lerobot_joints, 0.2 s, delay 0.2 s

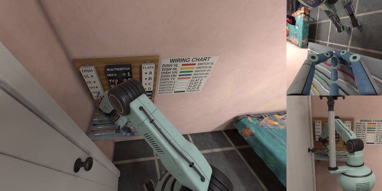R joints -24 49 87 -16 79 -10, 377 115 876, -49 -47 -74, 53 51 -68, 8, tips 0 -11 147, 10 6 146, -11 6 146. Torso joints 288. Base. Head -25 43. Camera 47 175 1544, 66 -31 -69, -42 -91 0
{"j1.pos": -23.8, "j2.pos": 49.4, "j3.pos": 87.0, "j4.pos": -16.0, "j5.pos": 78.9, "j6.pos": -10.0, "grip.pos": 5, "thumb_x.pos": 0.0, "thumb_y.pos": -11.4, "thumb_z.pos": 146.6, "index_x.pos": 10.1, "index_y.pos": 5.9, "index_z.pos": 146.5, "middle_x.pos": -10.8, "middle_y.pos": 6.3, "middle_z.pos": 146.2, "t1.pos": 287.9, "forward.pos": 0.0, "left.pos": 0.0, "turn_left.pos": 0.0, "pan.pos": -24.9, "tilt.pos": 43.5}

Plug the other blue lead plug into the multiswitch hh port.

{"j1.pos": -23.6, "j2.pos": 51.0, "j3.pos": 86.0, "j4.pos": -16.8, "j5.pos": 79.3, "j6.pos": -10.5, "grip.pos": 4, "thumb_x.pos": 0.0, "thumb_y.pos": -11.0, "thumb_z.pos": 147.0, "index_x.pos": 9.8, "index_y.pos": 5.3, "index_z.pos": 146.8, "middle_x.pos": -9.5, "middle_y.pos": 5.7, "middle_z.pos": 146.5, "t1.pos": 287.9, "forward.pos": 0.0, "left.pos": 0.0, "turn_left.pos": 0.0, "pan.pos": -24.8, "tilt.pos": 43.5}
